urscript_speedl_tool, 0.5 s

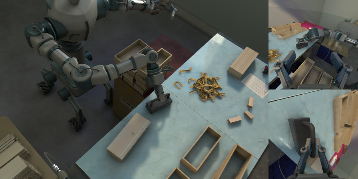R 228 1013 640, 34 74 -57, 38 -67 -64, 11. L 214 800 1000, -23 23 -95, -97 -14 20, 96. Camera 1809, 8 83 56, 100 -9 0

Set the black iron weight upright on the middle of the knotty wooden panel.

speedl(in_tool([0.000, 0.040, -0.043, 0.00, 0.01, 0.00]), a=5) # right
rq_move(255) # right
speedl(in_tool([-0.001, -0.001, 0.001, 0.00, 0.00, 0.00]), a=5) # left
rq_move(0) # left
